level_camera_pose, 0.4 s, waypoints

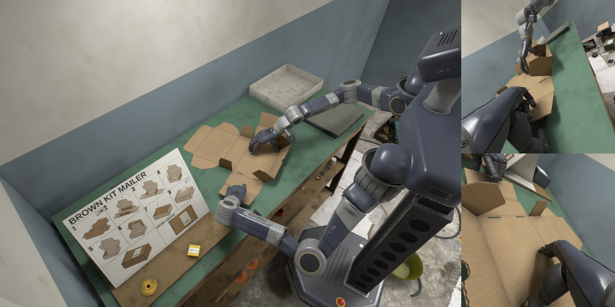R 152 996 919, -2 100 0, -100 -2 -9, 96, tips 15 -14 122, 21 104 125, 3 109 123, -12 108 121, -28 106 101. L 32 1005 642, 7 97 24, -25 25 -93, 28, tips 16 -17 107, 16 -77 107, 6 -43 75, -10 -40 66, -21 -39 60. Base. Camera 1840, -1 74 67, 100 1 0
R538749480498600500400498491096t500500500i500500500m500500500r500500500l500500500 L508751411507597524475525407028t500500500i500500500m500500500r500500500l500500500 B500500500

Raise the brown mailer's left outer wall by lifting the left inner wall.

R539751480499600500400499491096i500503499m501499501 L512746418507597524475525407028r500500499l500500499
